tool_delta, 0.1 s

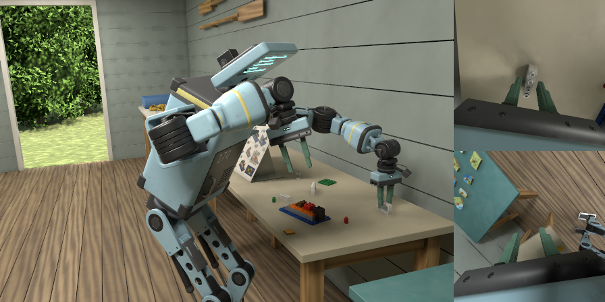R 184 294 1033, 27 95 -14, -93 30 20, 40. L 590 570 1451, 0 100 0, -94 0 -35, 31. Base. Camera 615, -1 23 97, 100 4 0

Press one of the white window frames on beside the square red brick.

R500500500 L500500506500500500485
